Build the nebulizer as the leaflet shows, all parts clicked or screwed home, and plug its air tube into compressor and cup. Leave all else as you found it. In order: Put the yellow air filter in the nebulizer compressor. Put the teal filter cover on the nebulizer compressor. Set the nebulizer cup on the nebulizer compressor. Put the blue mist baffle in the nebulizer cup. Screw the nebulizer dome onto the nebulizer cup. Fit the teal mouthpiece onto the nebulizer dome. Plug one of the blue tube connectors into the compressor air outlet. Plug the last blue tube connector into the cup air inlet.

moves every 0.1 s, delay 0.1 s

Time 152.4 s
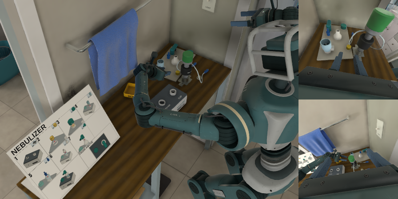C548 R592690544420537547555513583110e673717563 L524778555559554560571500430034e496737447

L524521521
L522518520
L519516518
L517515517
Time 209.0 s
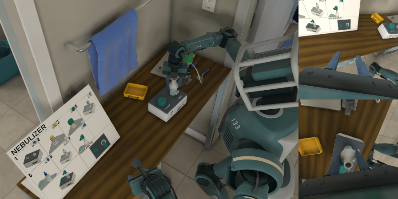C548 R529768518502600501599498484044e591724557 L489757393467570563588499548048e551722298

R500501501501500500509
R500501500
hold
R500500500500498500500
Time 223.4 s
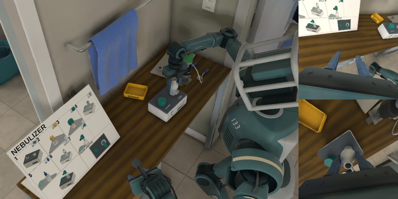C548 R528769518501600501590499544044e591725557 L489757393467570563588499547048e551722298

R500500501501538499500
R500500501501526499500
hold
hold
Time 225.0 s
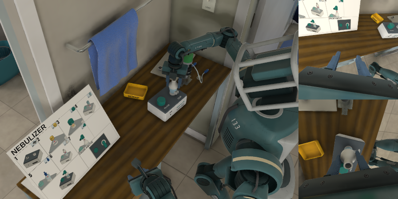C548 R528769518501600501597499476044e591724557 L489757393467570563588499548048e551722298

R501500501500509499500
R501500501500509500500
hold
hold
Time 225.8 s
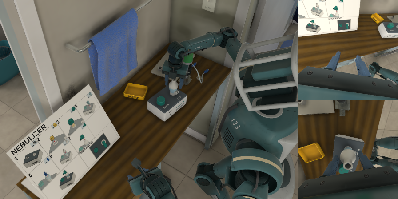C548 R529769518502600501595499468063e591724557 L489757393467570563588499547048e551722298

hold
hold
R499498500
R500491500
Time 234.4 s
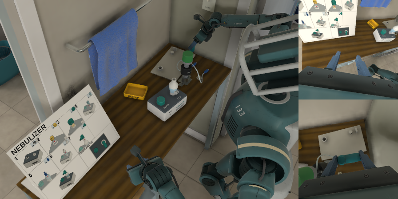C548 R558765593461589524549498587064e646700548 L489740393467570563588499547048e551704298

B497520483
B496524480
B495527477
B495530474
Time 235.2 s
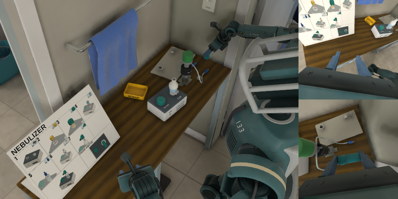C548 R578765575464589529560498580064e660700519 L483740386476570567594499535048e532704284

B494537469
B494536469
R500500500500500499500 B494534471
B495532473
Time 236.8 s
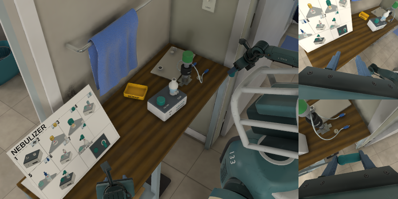C548 R605765542472589536575498566064e673700471 L472740378490570570599499515048e498704267

hold
R494498498500503500500
R488495495500507500500
R480492492500511500500
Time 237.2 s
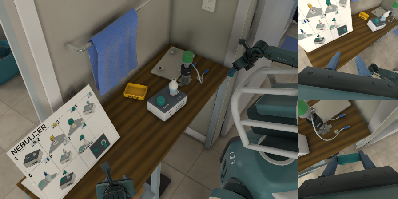C548 R604764542472589536577498564064e673700471 L472740378490570570599499514048e498704267

R473490489500515500500
R469489487500517500500
R467488487500518500500
R467488487500518500500
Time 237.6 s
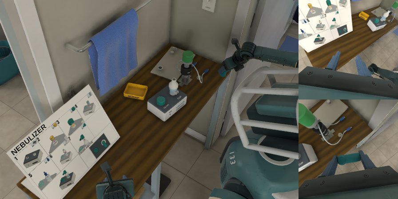C548 R592759537482589542590497544064e668701476 L472740378490570570599499515048e498704267

R466487486500518501500
R467487486500518501500
R468488486500519500500
R468489486500519500500
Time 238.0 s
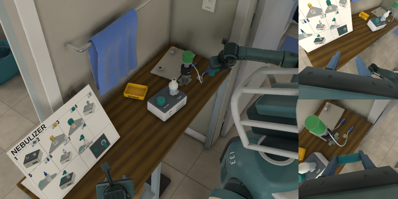C548 R579754532492588546598498521064e656704486 L472740378490570570599499515048e498704267

R467488486500518500500
R467488486500518500500e453503518
R467489485500518499500e452502514
R468491485500518499500e450501511
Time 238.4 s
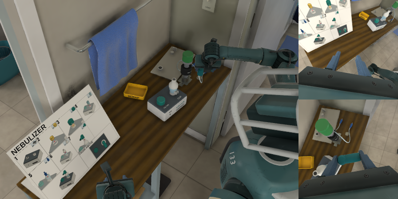C548 R564749525505588547600498493064e636707494 L472740378490570570599499515048e498705267

R467495484500518500500
R467496485500518500500e450498503
R466498484500518500500e452491500 Le500494500
R466502484500518500500e453486497 Le500499500
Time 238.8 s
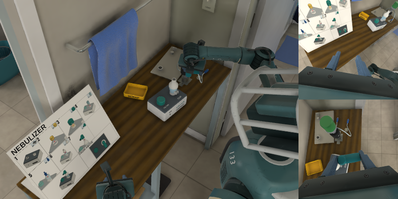C548 R548746518520588544593497463064e614707497 L472739378490570570599499515048e498704267

R466503484500518500500e454486493 Le500503500
R467503484500517501500e457486491
R469504485501516501500e459486488 Le500501500
R476504489500512500500e469489489
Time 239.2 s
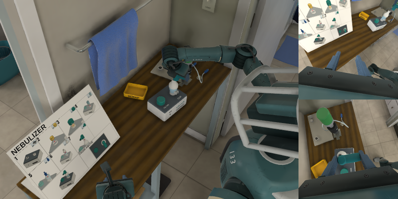C548 R533747511531587538580498440064e594701495 L472740378490570570599499515048e498704267

R484502492500508500500e478490491
R492500496
R498500499500501500500
hold
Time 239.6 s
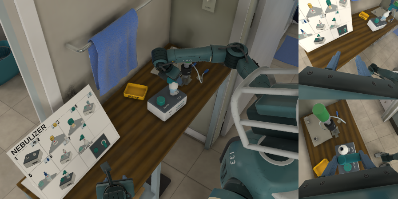C548 R527748508535587535573498432064e584697491 L472740378490570570599499515048e498704267

hold
R504502506500500501500e505497502
R508503512e509493503
R509503513e508491502
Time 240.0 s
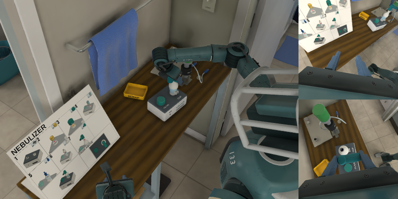C548 R528748509535587535573498431064e584697491 L472740378490570570599499515048e498704267

R508502511e508494502
R507502510e506496502
R506503509e507498502
R505504507e505498501
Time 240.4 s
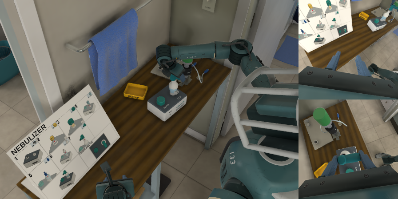C548 R532750515534587535573498431064e588694492 L472740378490570570599499515048e498704267

R504504505e504500501
R502504502
R500506501
R500508500
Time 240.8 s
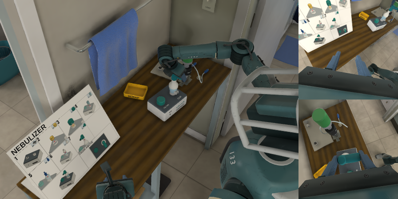C548 R533751516534587535573498431064e589694492 L472740378490570570599499514048e498704267

R500508500
R500507500
R500508500
R500510500500500500500
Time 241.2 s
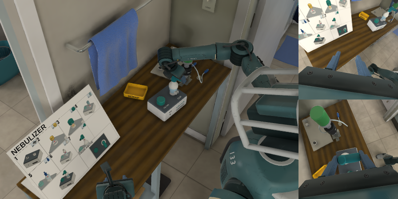C548 R533754516534587535573499431064e589695493 L472740378490570570599499514048e498704267

R500510500
R501512501
R501514501
hold
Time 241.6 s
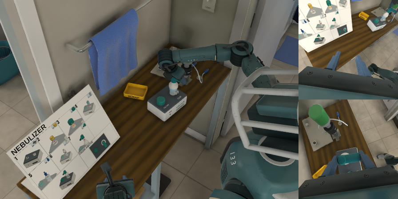C548 R533756516534587536573500431064e589696493 L472740378490570570599499514048e498704267

hold
R500505500
R500500500
R500499499
hold
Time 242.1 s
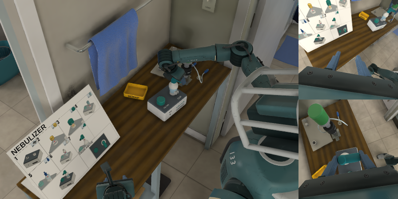C548 R533756516534587535573500431064e589696493 L472740378490570570599499514048e498704267

hold
R500499499499500500511
hold
hold
hold
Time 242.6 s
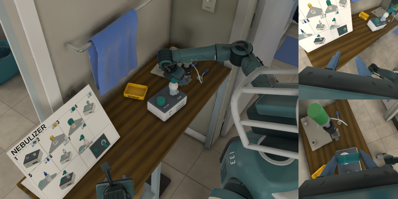C548 R533756516534587535573499431074e589696493 L472740378490570570599499515048e498704267

R498496499
R496490497
R491482491500499500500
R484476485500498500500
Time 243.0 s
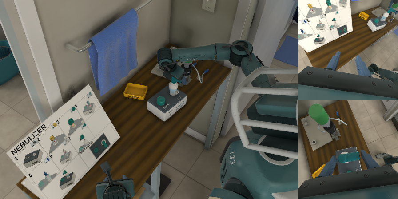C548 R532754515534588534573499431075e588695492 L472740378490570570599499514048e498704267

R475478479499494501500
R467487473498488502500
R461494469498485502500
R460497468497484502500
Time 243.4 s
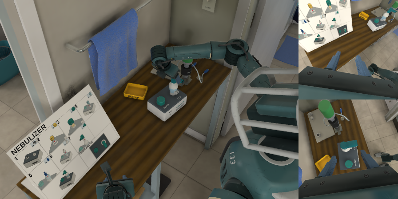C548 R524746508531588536577499437075e581692489 L472740378490570570599499515048e498704267

R460497469497484502500
R460497469497484502500
R462497470497485501500
R463497470497486501500
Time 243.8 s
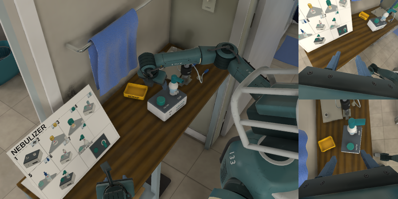C548 R505744493518591538591499460075e569691482 L472740378490570570599499515048e498704267

R470498476498488501500
R479499483498491501500
R487499490499495501500
hold
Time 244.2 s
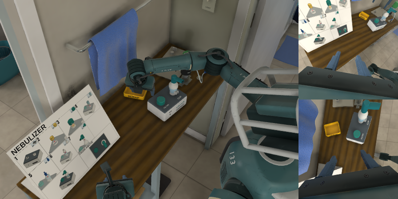C548 R492743482511592537597498477075e560691474 L472740378490570570599499515048e498704267

R499500499
hold
hold
B500499500
B501496498
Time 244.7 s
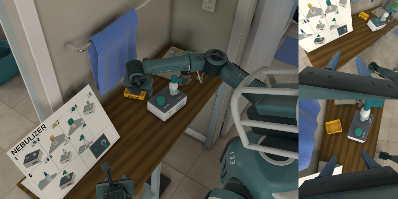C548 R490743481510592537598499478075e559691473 L472740378490570570599499514048e498704267

B503492496
B505488494
B507485492
B508481489
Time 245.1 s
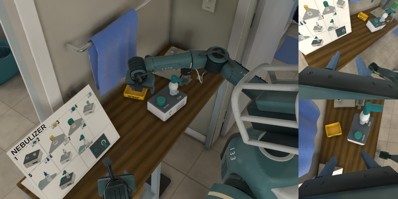C548 R492743485510592537597499477075e561691476 L473740382491570570599499513048e498704271

B509477488
B510474487
B511471485
B512469483
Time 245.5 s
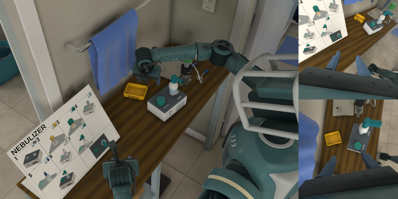C548 R500743501511592537596499473075e567691487 L476740399494570571600499509048e497704285

B513467482
B513465481
B514464480
B514462480
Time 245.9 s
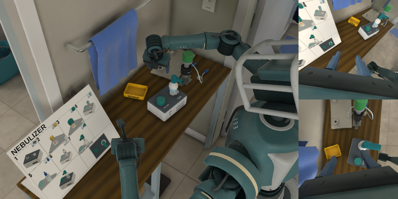C548 R510743519513592536595499468075e578691504 L481740418497570571600499504048e497704305

B515462480
B515462480
B515462480
B514462480
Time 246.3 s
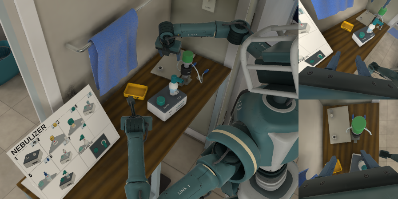C548 R526743544516592535592499462075e591691522 L490740445502570571600499497048e497704329

B513464480
B513466481
B513468483
B512470484
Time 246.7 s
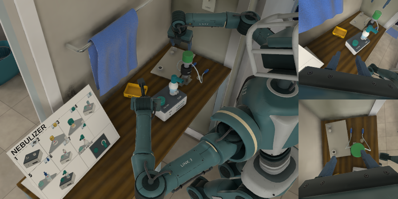C548 R539743561517592534590499457075e604691538 L498740465506570571600499492048e499704351

B511472485
B510475486
B508479489
B507482491
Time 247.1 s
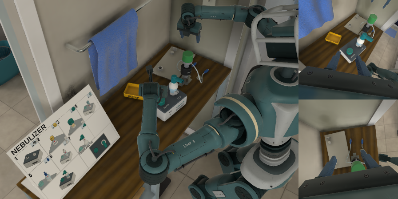C548 R552743578519592533588499452075e616691551 L507740484510571570599499487048e502704369

B506485492
B504489494
B503493496
hold
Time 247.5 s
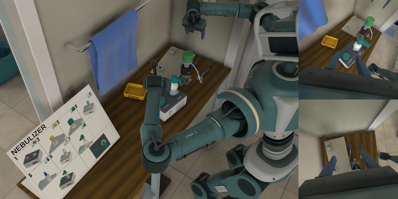C548 R559743585520592533587499451075e622691557 L511740492511571570599499485048e504704378

hold
hold
hold
hold
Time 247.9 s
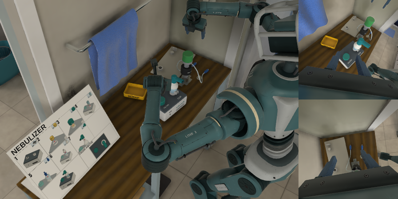C548 R559743585520592533587499450075e622691558 L511740492511570570599499485048e504704379

R501509502499501500460
R502519505499503501460
R504533509498505501460
R505543510497506502500
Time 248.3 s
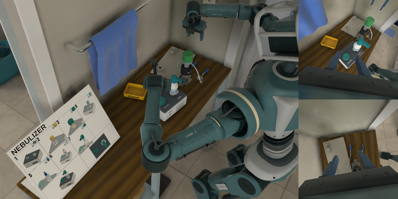C548 R559748587520593531585499448057e622693558 L511740493511570570599499485048e504704379

R504550509497507502500
R503552506498507502500
R502552502498507502500
R501549501497507502500
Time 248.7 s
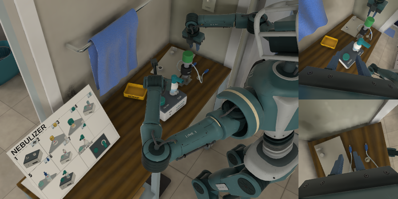C548 R561771590521595525580499440030e622704559 L511740493511570570599499485048e504704379

R500537501498505502500
R500525500499503501500
R501511500
R500503500
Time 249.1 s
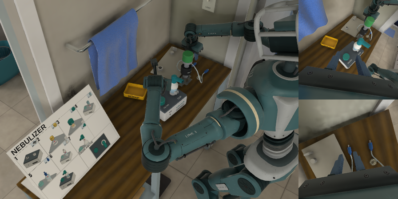C548 R561785590520596521575498434030e620714557 L511740493511570570599499485048e504704379

hold
hold
R501507499500500501495
R502515500
R504522501
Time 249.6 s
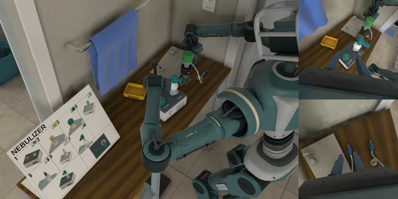C548 R561785590520596521575499434030e620715557 L511740493511570570599499485048e504704379

R504524501
R504522502
R503517503
R502509502
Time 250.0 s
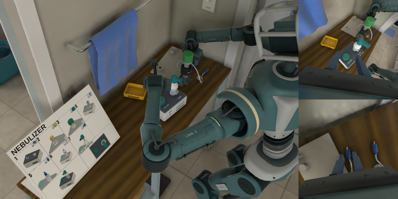C548 R563796591519596521575499434025e620720556 L511740493511570570599499485048e504704379

hold
hold
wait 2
R500500500500500500481 L500500500500500500503
hold
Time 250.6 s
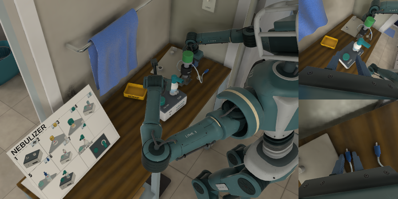C548 R564798591519596521575499434025e620721556 L511740493511570570599499485048e504704379

hold
hold
hold
hold
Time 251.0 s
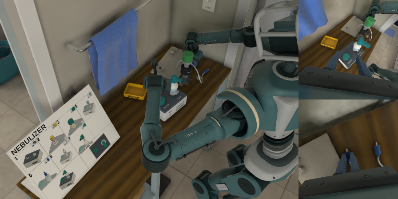C548 R564798591519596521575499434012e620721556 L511740493511570570599499485051e504704379

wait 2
R500497500 L504499501
R500492500 L511497504499500500500
R499485500500499500500 L522494508
R499480501 L534492511498501500500
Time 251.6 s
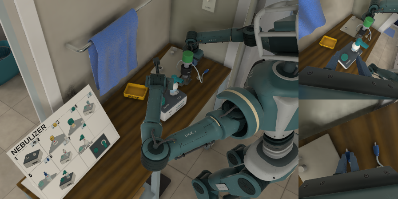C548 R564796591519596521576499435012e621720556 L514739494511571570599499485051e503704380

R499476501501497499500 L543491514497501501500
R498474501501495499500 L547490517497501501500
R496474500502493498500 L547493520497501500500
R495475501503491498500 L545498523496500500500e486489559
